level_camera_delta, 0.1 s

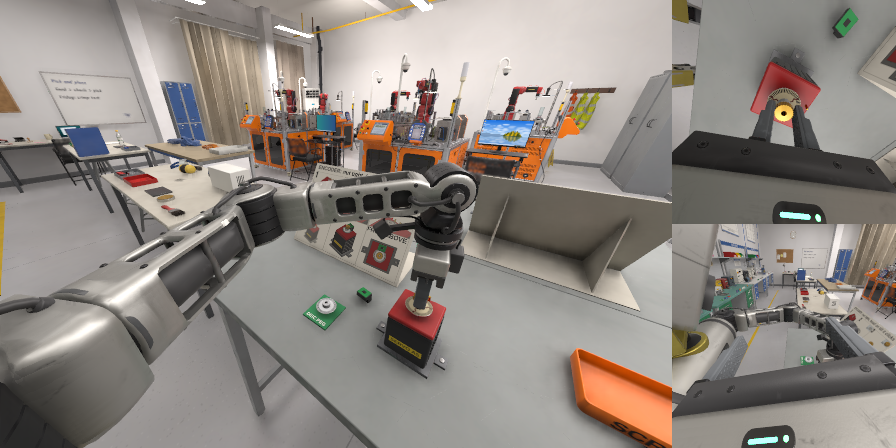R 204 5 58, -83 7 55, 52 -24 82, 110. L 158 311 307, 0 100 0, 41 0 91, 25. Base. Camera 1304, 0 47 88, 100 0 0

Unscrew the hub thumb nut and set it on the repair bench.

R500500499500500500500 L500497500500495500475 B500500500
